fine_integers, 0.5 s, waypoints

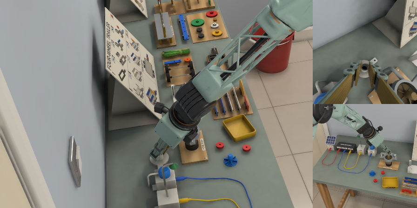R 1113 -225 41, 37 -38 -85, -71 -71 0, 24. Camera 1065 984 1196, 2 -78 -62, -99 8 -14
111251,-22501,4054,26167,-10827,7453,2404

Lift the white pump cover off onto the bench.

111130,-22455,3825,26229,-10845,7427,3433
